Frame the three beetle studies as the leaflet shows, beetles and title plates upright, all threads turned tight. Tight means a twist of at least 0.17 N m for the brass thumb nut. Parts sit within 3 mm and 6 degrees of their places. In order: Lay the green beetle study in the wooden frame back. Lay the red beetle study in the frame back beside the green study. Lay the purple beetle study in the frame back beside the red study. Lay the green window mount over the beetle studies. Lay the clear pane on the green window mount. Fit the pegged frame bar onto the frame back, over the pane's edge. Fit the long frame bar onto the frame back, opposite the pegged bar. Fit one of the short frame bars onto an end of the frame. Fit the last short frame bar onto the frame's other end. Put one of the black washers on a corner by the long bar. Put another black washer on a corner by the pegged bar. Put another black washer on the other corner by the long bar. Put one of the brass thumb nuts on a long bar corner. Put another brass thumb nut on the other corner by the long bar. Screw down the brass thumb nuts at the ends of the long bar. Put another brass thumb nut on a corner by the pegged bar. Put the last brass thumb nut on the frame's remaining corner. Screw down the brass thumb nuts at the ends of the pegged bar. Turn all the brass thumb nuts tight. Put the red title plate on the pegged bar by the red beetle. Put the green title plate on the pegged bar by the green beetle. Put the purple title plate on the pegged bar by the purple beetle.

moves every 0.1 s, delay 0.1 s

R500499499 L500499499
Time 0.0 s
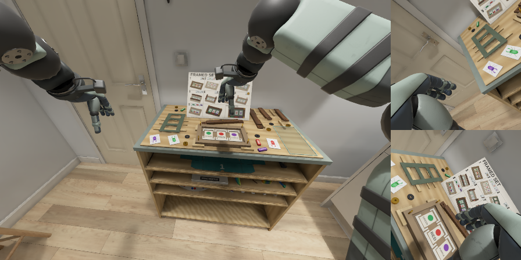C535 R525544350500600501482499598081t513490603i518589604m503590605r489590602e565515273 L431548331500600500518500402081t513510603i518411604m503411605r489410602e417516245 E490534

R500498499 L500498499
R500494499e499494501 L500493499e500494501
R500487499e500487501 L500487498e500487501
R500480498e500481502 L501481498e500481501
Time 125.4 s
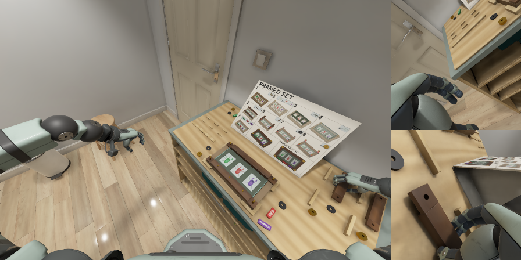C547 R658642299513598512433500574025t513522604i520560605m505559605r491534552e622560250 L432618334500600500443500418043t512489605i520433606m505433605r491466555e381552259 E500547

R499485500r500500498
R499472500t500516495i499492498m499489496r500500498
R499461500r500501498
R498449500r500501498
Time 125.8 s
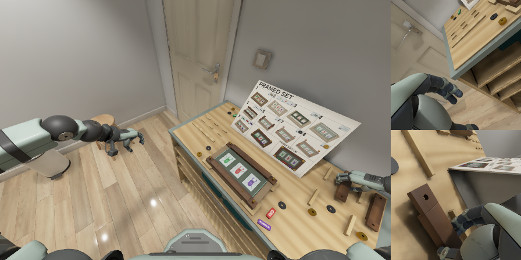C547 R658636299514598512433500574025t513522604i520559605m506559605r491534550e621556250 L432618334500600500443500418043t512489605i520433606m505433605r491466555e380552259 E500547

R498440499500499500500t501518495r500501498
R498436499t501520494i499491498m500488496r500501498
R497439497t501523493i499489498m500487495
R490449492t501524492m500486495r500501499
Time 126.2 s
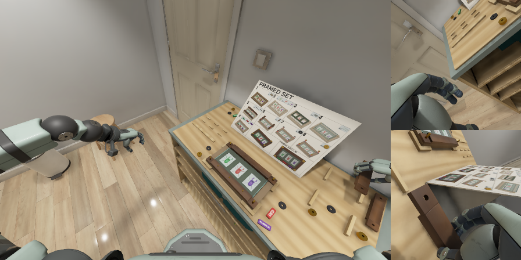C547 R658616299514598512433500574025t513521604i519559605m505558605r491535548e618544247 L432618334500600500443500418043t512489605i520433606m505433605r491466555e381552259 E500547

R480460484
R467475474i499489497e469456498
R456488466e462454504
R450495461
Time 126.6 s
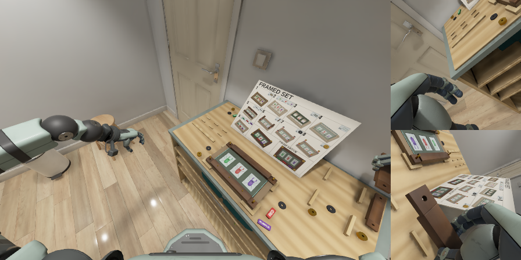C547 R650596292514598512433500574024t512521604i519559605m506558605r491536547e609529244 L432618334500600500443500418043t512489605i520433606m505433605r491466555e380552259 E500547

R449498461
R449499462
R450500465
R450500475e463480502
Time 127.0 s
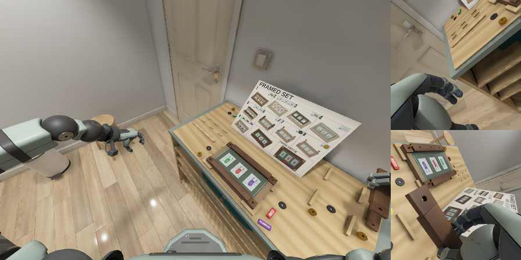C547 R632595279514598513433500574024t512521604i519558605m506558605r491536547e593514248 L432618334500600500443500418043t512489605i520433606m505433605r491466555e381552260 E500547

R450500487499500501500e462482502
R450500501499501501500e461487511
R452500514e460492520
R454500528500501500500t502521493i499491498m499488495
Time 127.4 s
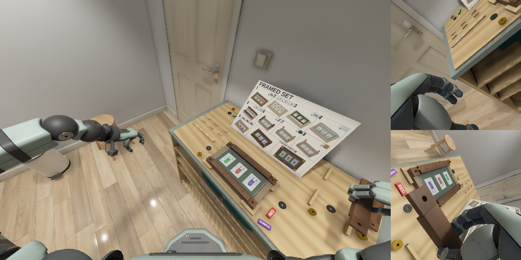C547 R609595271514598513434500575024t512521604i519558605m506558605r491536547e576507251 L432618335500600500443500418043t512489605i520433606m505433605r491466555e381552260 E500547

R455500537500501500500t501517495i500494498m499490496
R454500541500502501500t501518495i500493498m499489496
R454500543500502501500t502521494i499491498m500488496e454504516
R455499543t502523492i499490498m500487495e454505510
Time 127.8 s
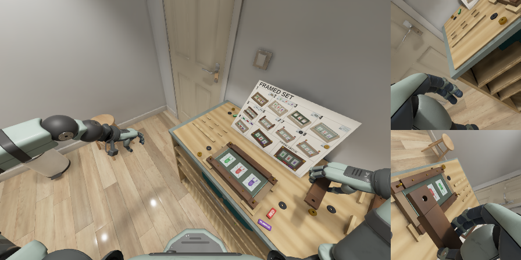C547 R589595285515598512435501576025t512521604i520559605m505558605r491536547e558506260 L432618334500600500443500418043t512489605i520433606m505433605r491466555e381551259 E500547

R455499543501502500500t502525491i499489497m500486494e457505504
R455499544e458507502
R458499542501502501500e466506498
R474499527e482503496
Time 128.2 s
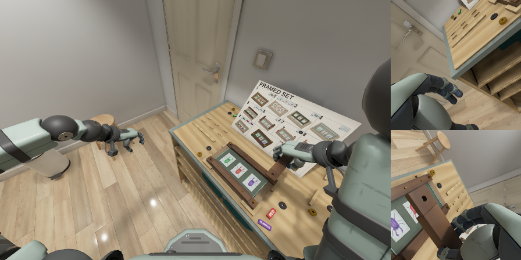C547 R570596304515598511437501578024t512521604i520558605m506558605r491536547e539508262 L433618334501600500443500418043t512489605i520433606m505433605r491466555e381552259 E500547

hold
R502498500501500500500t502521493i499492498m499488495
Rt501517495i499494498m499490496
hold
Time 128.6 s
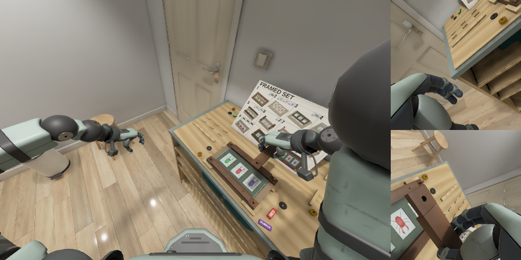C547 R563595311515598511438500578024t512521604i520558605m506558605r491536547e534509261 L433618334501600500443500418043t512489605i520433606m505433605r491466555e381551259 E500547

hold
Ri499493499
hold
R502500498
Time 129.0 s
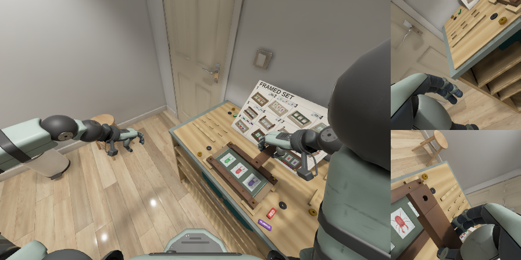C547 R563595311515598511438500578025t512521604i520559605m505558605r491536547e534509261 L433618334501600500443500418043t512489605i520433606m505433605r491466555e381551259 E500547

R503501498
hold
hold
hold
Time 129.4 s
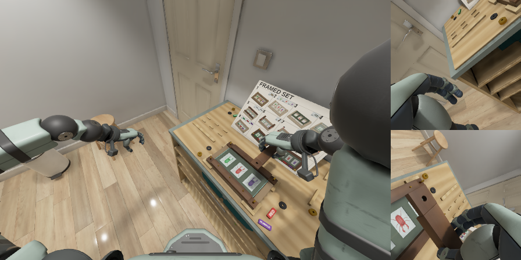C547 R564596311515598511438500578025t512521604i520559605m505558605r491536547e534509261 L433618334501600500443500418043t512489605i520433606m505433605r491466555e381551259 E500547

R495504504e501500501
R489510510e500501503
R481516517e499504507
R476521522e500504509
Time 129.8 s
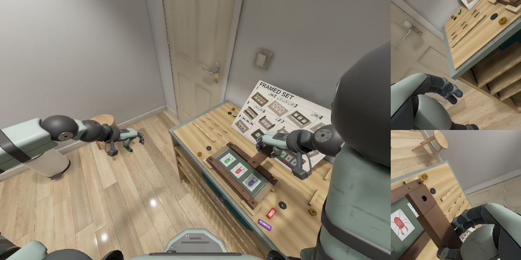C547 R562597312515598511438500578025t512521604i520559605m505558605r491536547e534509262 L433618334501600500443500418043t512489605i520433606m505433605r491466555e381552259 E500547

R471524526t501518495i499492498m500489496e503504510
R469525528500500501500t502521493i499491497m500487495e506505512
R469525528t502523492i499490497m499486495e508507516
R469526528t502525491i499490497e510509519
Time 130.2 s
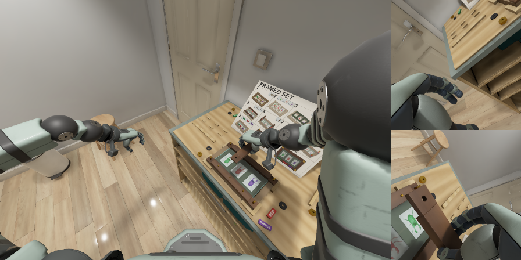C547 R551606322515598511438501578025t512521604i520559605m506558605r491536547e535511266 L433618334501600500443500418043t512489605i520433606m505433605r491466555e381552259 E500547

R469526529e511511522
R469526528e512514524
R472523525501501500500e508516524
R476521522e499518523
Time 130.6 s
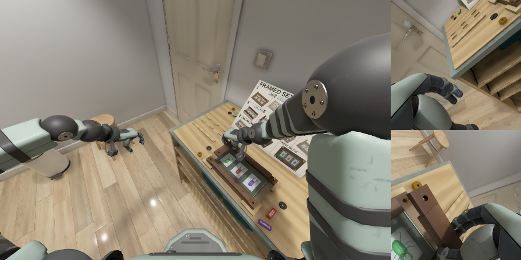C547 R536619336514598510438501578024t512521604i520559605m505558605r491536547e540515274 L433618334501600500443500418043t512489605i520433606m505433605r491466555e381551259 E500547

R485519514e500517519
R493516506t502521493i499491498m500487495e507513515
R499509501t501517495i499493499m500489496
hold
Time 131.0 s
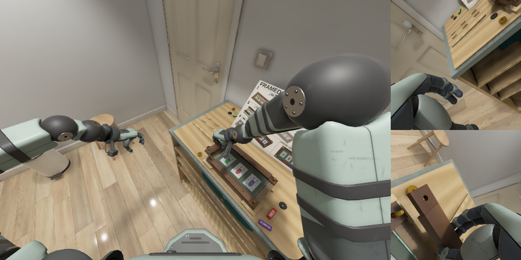C548 R529627343514598511439500579024t513521604i520559605m505558605r491536547e542521282 L433618334501600500443500418043t512489605i520433606m505433605r491466555e382551259 E500547

hold
hold
R504501494500499500500
R507503490499497501500
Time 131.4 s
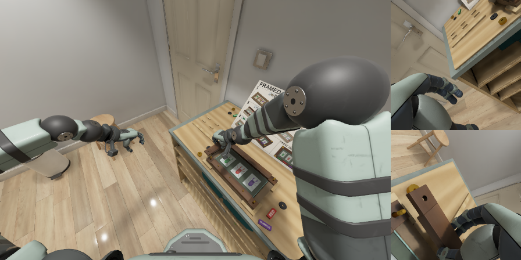C547 R528628343514598511439500579025t513521604i519559605m505558605r491536547e542522283 L433618334501600500443500418043t512489605i520433606m505433605r491466555e381552259 E500547

R508504490
R507504492500498500500
R504503495
hold
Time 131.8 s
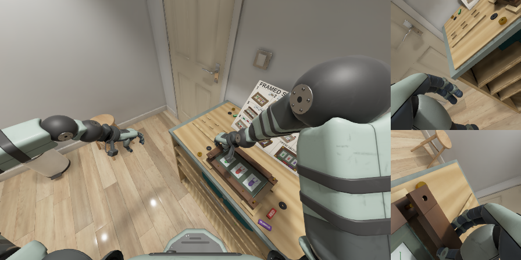C547 R531630340513599511436500577025t513521604i519559605m505558605r491536547e544522283 L433618334501600500443500418043t512489605i520433606m505433605r491466555e381552259 E500547

R501501499
R501502499
R501505499
R501506499
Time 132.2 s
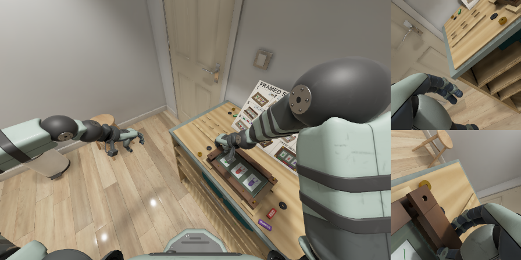C547 R531631340513599511436500577025t513521604i519559605m505558605r491536547e545522284 L433618334501600500443500418043t512489605i520433606m505433605r491466555e381552259 E500547

hold
hold
hold
R501501498500500501500
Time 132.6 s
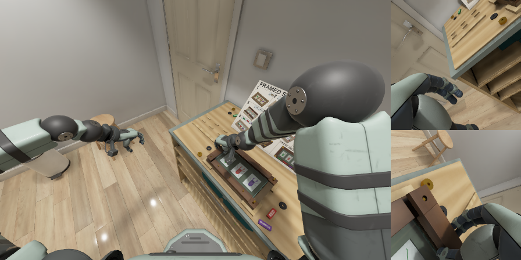C548 R531633340513599511436500577025t513521604i519559605m505558605r491536547e545524285 L433618334501600500443500418043t512489605i520433606m505433605r491466555e381552259 E500547

R501503498
R501504499
R501503499
R501503499t500517495i500493498
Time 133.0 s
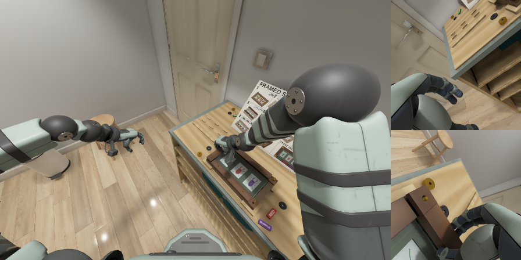C548 R531634339513599511436500577025t513521604i519559605m505558605r491536547e545524286 L433618334501600500443500418043t512489605i520433606m505433605r491466555e381552259 E500547

R500503499
Rt500518495i500492498
Rt500521493i499492498m500488495
R501503499t501524492i499491498m500487495
Rt501525492i499490498
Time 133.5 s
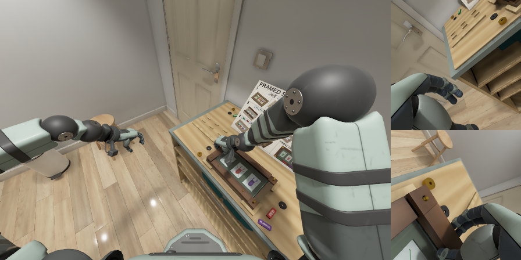C547 R531634340513599511436500577025t512521604i519558605m505558605r491536547e545525286 L433618334501600500443500418043t512489605i520433606m505433605r491466555e381552259 E500547

R501502499
Rm499487495
R502501500499500501500
hold
R501501501
R499499500t500518494i500494498m500490496
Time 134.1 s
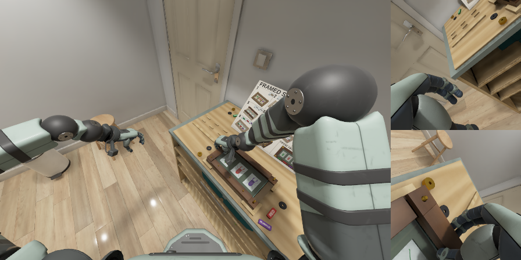C547 R531634340512599510436500577024t512521604i520558605m505558605r491536547e546525287 L433618334501600500443500418043t512489605i520433606m505433605r491466555e381552259 E500547

R498499498t500517495
R498499497t501520494i499493498m500489496
R500499497t501523492i499491498m500488495
R500500496t501525491i499490498m500487495
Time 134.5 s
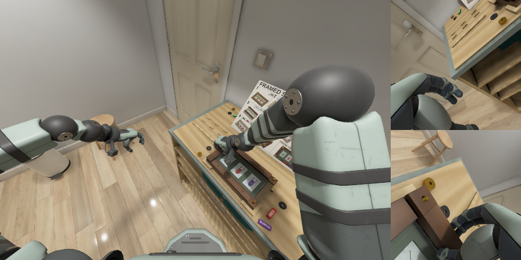C547 R531635340512599510436500577025t512521604i520558605m505558605r491536547e545525286 L433618334501600500443500418043t512489605i520433606m505433605r491466555e381552259 E500547

R501500496
R502499496
hold
R503500497
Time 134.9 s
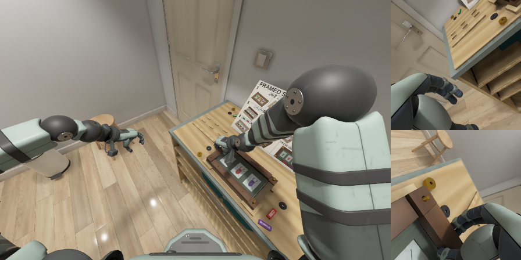C548 R531635339512599510436500577024t512521604i520559605m506558605r491536547e545525286 L433618334501600500443500418043t512489605i520433606m505433605r491466555e381552259 E500547

R503500498
R503500499
R502500500
hold
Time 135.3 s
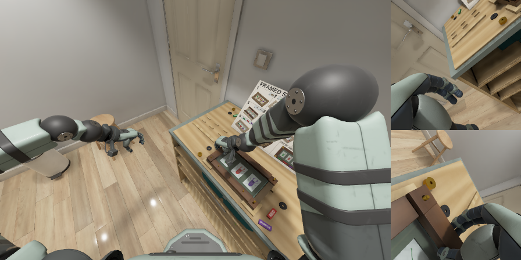C548 R532635339512599510436500577024t512522604i520559606m506559605r491536547e546525286 L433618334501600500443500418043t512489605i520433606m505433605r491466555e381552259 E500547

R500500500
R499500500
R499500499t502523492i499489497m499485494
hold
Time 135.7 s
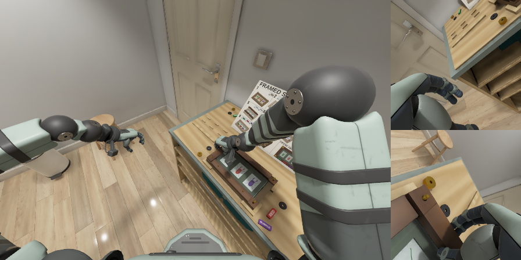C547 R531635340512599510436500577024t512522604i520559605m506558605r491536547e546526287 L433618334501600500443500418043t512489605i520433606m505433605r491466555e381552259 E500547

hold
Rt501520494i499491498m499487495
Rt501516495i499493498m499489496
hold
Rt501517495
R501501499
R501504500501501501500
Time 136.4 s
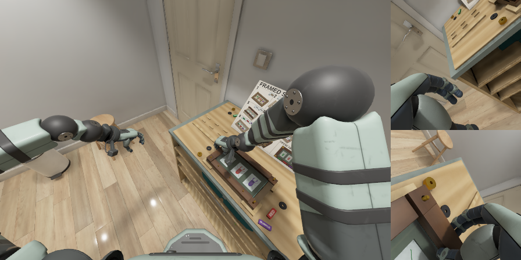C548 R531635340512599510436500577025t513521604i520559605m506558605r491536547e546526287 L433618334501600500443500418043t512489605i520433606m505433605r491466555e381552259 E500547

R501504500
hold
R501500499
hold
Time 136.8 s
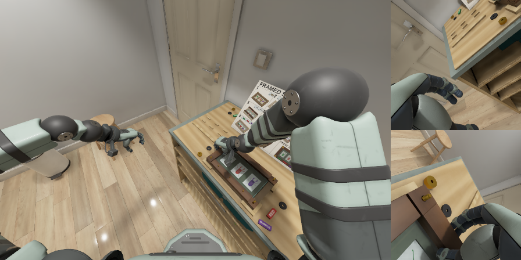C547 R531637340511599511437499577025t513521604i520558605m506558605r491536547e546527288 L433618334501600500443500418043t512489605i520433606m505433605r491466555e381552259 E500547

hold
Rt500509498i500497499m499495498
R500499499501501501500t499500500i500499500m500499500
Rt500499500i500501500m500501500
R501498499500500500500
R501493499t501500500i500502500m500501500
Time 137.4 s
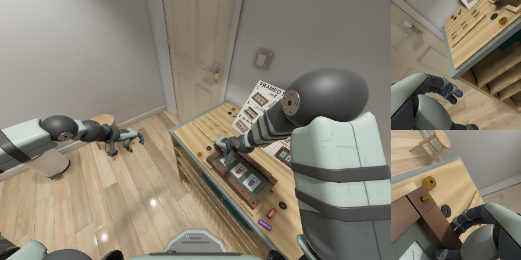C547 R531637340510599511437498578028t512518604i520559605m506558605r491536547e546527288 L433618334501600500443500418043t512489605i520433606m505433605r491466555e381552259 E500547

R501486499m500501500
R500477500499500501500t500495500i500505500m500505500
R500469501497500503500t500493500i500506500m500507500r500499504
R499460503495500506500t500494500r500498505
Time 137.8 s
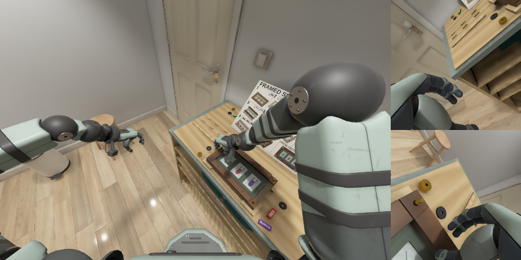C548 R531631340511599511437498578031t513518604i520561605m506560605r491536547e546523284 L433618334501600500443500418043t512489605i520433606m505433605r491466555e381552259 E500547

R499457504493500507500t500497500r500498506
R500463504493500507500r500499505
R500473503495500505500
R500485501r500500502
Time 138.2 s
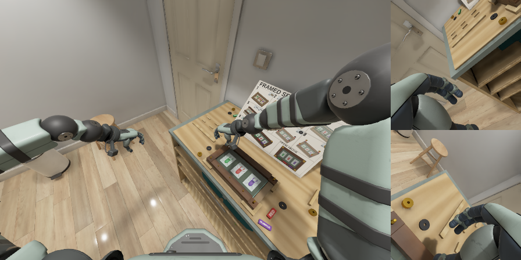C547 R530617342503600503437499578042t513512605i520566605m506566605r491534552e551516277 L433618334501600500443500418043t512489605i520433606m505433605r491466555e381552259 E500547

R500495500r500500501
hold
R501500499
hold
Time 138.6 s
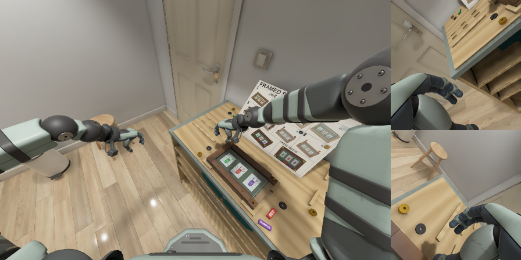C547 R530612342500600500437500578042t513512604i520566605m506566605r491534555e553515275 L433618334501600500443500418043t512489605i520433606m505433605r491466555e381552259 E500547

R500501498
R498504498499499500500e506504505
R494509498498498501500e513507508
R491513498e520510511
R489515497499498501500e525512512
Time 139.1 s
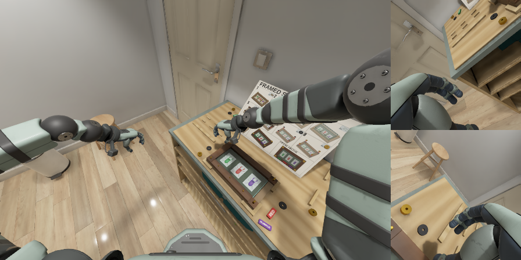C547 R528613342500600499436501577042t513512604i520566605m506566605r491534555e555516277 L433618334501600500443500418043t512489605i520433606m505433605r491466555e381552259 E500547

R487513496499498501500e529515512
R486510495499498501500e533518512
R488506496499498501500e536521511
R492501498e538524509
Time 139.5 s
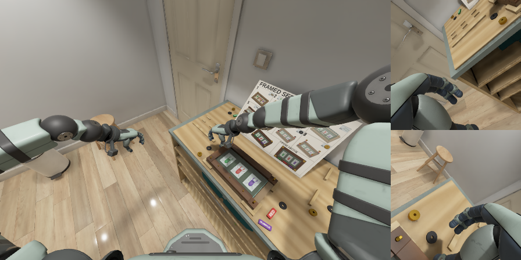C548 R522619341498600497434501575042t513512604i520566605m506566605r491534555e567521281 L433618334501600500443500418043t512489605i520433606m505433605r491466555e381551259 E500547

R498495499501500500500e538525506
R504491500e537525503
R510488501502501500500e534525501
R515487502502502499500e530524498
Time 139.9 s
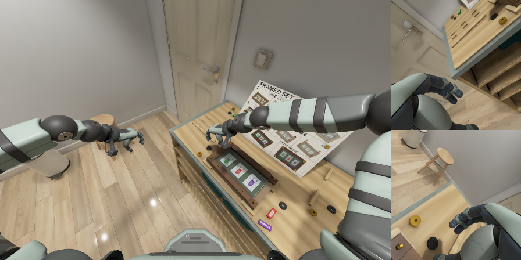C548 R520618340498600497433501574042t513512604i520566605m506566605r491534555e583531283 L433618334501600500443500418043t512489605i520433606m505433605r491466555e381552259 E500547

R517487502501503499500e525521497
R517489501501503499500e519517497
R515492500501502499500e514513497
R511495499501501499500e509509498
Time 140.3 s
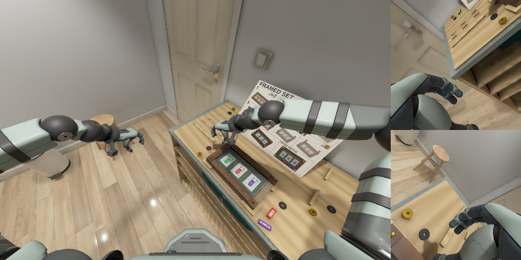C547 R526613342498600499436500577042t513512604i520566605m506566605r491534555e594540282 L432618334501600500443500418043t512489605i520433606m505433605r491466555e381551259 E500547

R506497499500501499500e503504500
hold
hold
hold
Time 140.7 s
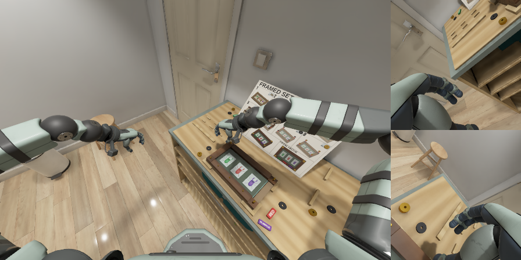C547 R530612342500600500437500578042t513512604i520566605m506566605r491534555e597542281 L432618334501600500443500418043t512489605i520433606m505433605r491466555e381552259 E500547

hold
R500499499
R499499499
hold
hold
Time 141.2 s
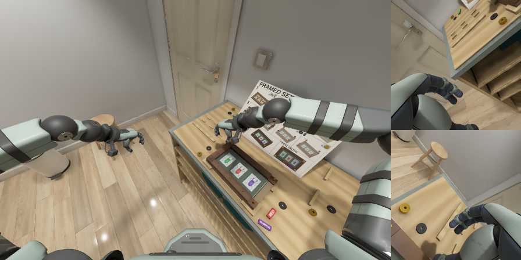C547 R529612342500600500437500578042t513512604i520566605m506566605r491534555e597542281 L432618334501600500443500418043t512489605i520433606m505433605r491466555e381552259 E500547

hold
R502487499
R504474498
R512468493
R522473488501500499500
